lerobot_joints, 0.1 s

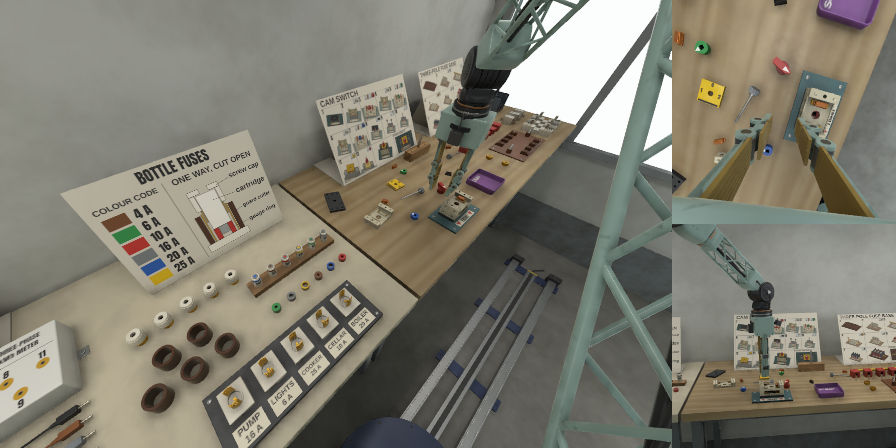R joints -10 33 99 -1 48 30, 791 137 104, 0 -1 -100, -33 -94 1, 43. Torso joints 22. Base. Camera 55 238 602, 65 24 -72, 35 -94 0
{"j1.pos": -10.4, "j2.pos": 33.0, "j3.pos": 98.6, "j4.pos": -0.8, "j5.pos": 48.3, "j6.pos": 30.2, "grip.pos": 25, "t1.pos": 22.2, "forward.pos": 0.0, "left.pos": 0.0, "turn_left.pos": 0.0}

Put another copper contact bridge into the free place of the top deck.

{"j1.pos": -14.0, "j2.pos": 33.6, "j3.pos": 98.4, "j4.pos": -0.1, "j5.pos": 47.9, "j6.pos": 27.9, "grip.pos": 25, "t1.pos": 22.2, "forward.pos": 0.2, "left.pos": 0.1, "turn_left.pos": 0.0}
